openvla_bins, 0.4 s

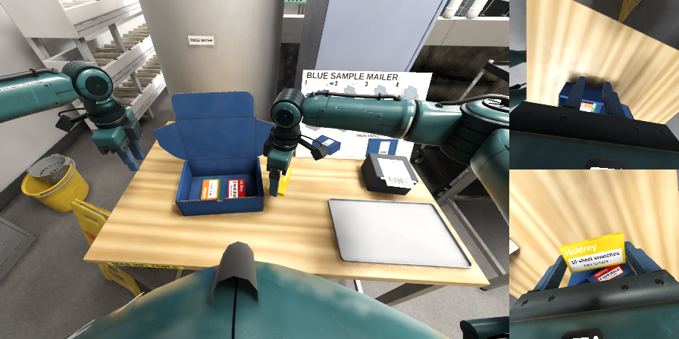R 68 21 554, 0 68 73, -35 68 -64, 98. L -311 -23 530, 0 69 73, -7 -73 68, 31. Base. Head -4 47. Camera 1333, 0 -68 -73

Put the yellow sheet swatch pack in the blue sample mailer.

63 117 139 129 91 87 214 128 128 128 128 128 128 72 128 128 128 128 128
